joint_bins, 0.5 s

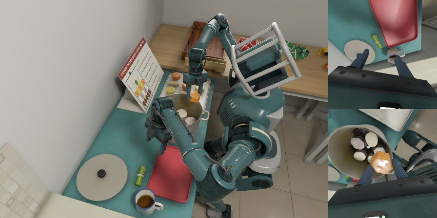R joints 134 31 -103 118 -45 76 132, 294 -49 236, -10 14 -98, -79 -61 0, 53. L joints 142 58 -121 114 109 -97 103, 396 300 236, 10 15 -98, -81 58 1, 74. Torso joints 261. Base. Camera 252 782 985, 16 -67 -73, -97 -26 3

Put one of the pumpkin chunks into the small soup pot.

102 67 114 103 105 88 147 111 128 128 128 128 128 128 128 171 128 128 128 128
